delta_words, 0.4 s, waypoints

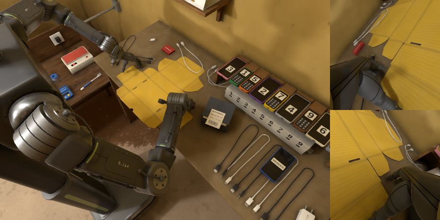R 17 802 501, -6 99 -11, 47 12 87, 61, tips 13 -11 103, 13 89 104, 5 36 63, -8 34 55, -18 33 50. L -259 800 799, -11 99 -5, -92 -12 -37, 81, tips 13 10 103, 18 -89 104, 4 -89 105, -11 -90 102, -24 -88 86. Base. Camera 1668, -7 84 54, 100 9 0

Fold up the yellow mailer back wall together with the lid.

R left 9 away 1 close 1t500500500i500500500m500500500r500500500l500500500 L left 7 down 2 near 7 tipaway 0m500500500 B500500500
